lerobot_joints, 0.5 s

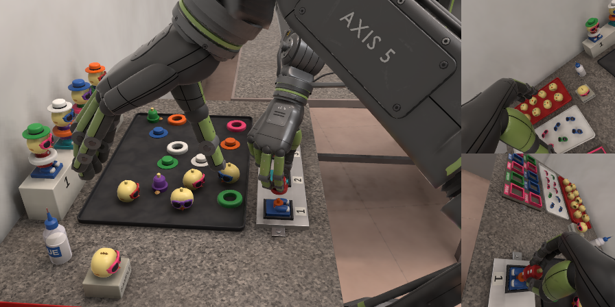R joints 90 29 -106 122 56 -47 44, 359 30 82, -1 -1 -100, 46 89 -1, 17, tips 16 30 124, 24 61 125, 6 62 125, -10 43 56, -22 42 51. L joints 87 63 -59 108 72 -90 40, 498 308 302, 0 0 -100, -100 0 0, 96, tips 15 12 123, 21 -106 124, 4 -106 125, -13 -107 122, -28 -104 102. Torso joints 402. Base. Camera 398 653 530, 7 -84 -54, -100 -8 0
{"right_j1.pos": 89.6, "right_j2.pos": 28.6, "right_j3.pos": -106.5, "right_j4.pos": 122.0, "right_j5.pos": 55.5, "right_j6.pos": -46.7, "right_j7.pos": 44.5, "right_grip.pos": 17, "right_thumb_x.pos": 15.8, "right_thumb_y.pos": 30.0, "right_thumb_z.pos": 124.4, "right_index_x.pos": 23.8, "right_index_y.pos": 61.5, "right_index_z.pos": 125.3, "right_middle_x.pos": 5.9, "right_middle_y.pos": 62.0, "right_middle_z.pos": 124.9, "right_ring_x.pos": -10.1, "right_ring_y.pos": 42.7, "right_ring_z.pos": 55.8, "right_little_x.pos": -21.8, "right_little_y.pos": 42.0, "right_little_z.pos": 50.9, "left_j1.pos": 87.4, "left_j2.pos": 63.4, "left_j3.pos": -59.4, "left_j4.pos": 107.9, "left_j5.pos": 72.3, "left_j6.pos": -89.7, "left_j7.pos": 39.9, "left_grip.pos": 100, "left_thumb_x.pos": 15.0, "left_thumb_y.pos": 12.0, "left_thumb_z.pos": 123.1, "left_index_x.pos": 21.1, "left_index_y.pos": -105.6, "left_index_z.pos": 124.2, "left_middle_x.pos": 4.0, "left_middle_y.pos": -106.2, "left_middle_z.pos": 125.3, "left_ring_x.pos": -12.6, "left_ring_y.pos": -106.9, "left_ring_z.pos": 121.5, "left_little_x.pos": -28.1, "left_little_y.pos": -104.4, "left_little_z.pos": 102.2, "t1.pos": 401.6, "forward.pos": 0.0, "left.pos": 0.0, "turn_left.pos": 0.0}

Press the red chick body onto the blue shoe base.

{"right_j1.pos": 87.3, "right_j2.pos": 29.4, "right_j3.pos": -107.4, "right_j4.pos": 122.3, "right_j5.pos": 50.5, "right_j6.pos": -44.8, "right_j7.pos": 43.3, "right_grip.pos": 2, "right_thumb_x.pos": 16.7, "right_thumb_y.pos": 40.5, "right_thumb_z.pos": 121.4, "right_index_x.pos": 22.9, "right_index_y.pos": 55.0, "right_index_z.pos": 123.4, "right_middle_x.pos": 5.9, "right_middle_y.pos": 57.1, "right_middle_z.pos": 123.0, "right_ring_x.pos": -10.3, "right_ring_y.pos": 42.9, "right_ring_z.pos": 55.6, "right_little_x.pos": -21.4, "right_little_y.pos": 42.0, "right_little_z.pos": 50.8, "left_j1.pos": 87.4, "left_j2.pos": 63.4, "left_j3.pos": -59.4, "left_j4.pos": 107.9, "left_j5.pos": 72.4, "left_j6.pos": -89.7, "left_j7.pos": 39.9, "left_grip.pos": 100, "left_thumb_x.pos": 15.0, "left_thumb_y.pos": 11.9, "left_thumb_z.pos": 123.1, "left_index_x.pos": 21.1, "left_index_y.pos": -105.6, "left_index_z.pos": 124.2, "left_middle_x.pos": 4.0, "left_middle_y.pos": -106.2, "left_middle_z.pos": 125.3, "left_ring_x.pos": -12.6, "left_ring_y.pos": -106.9, "left_ring_z.pos": 121.5, "left_little_x.pos": -28.1, "left_little_y.pos": -104.4, "left_little_z.pos": 102.2, "t1.pos": 401.5, "forward.pos": 0.0, "left.pos": -0.1, "turn_left.pos": 0.0}
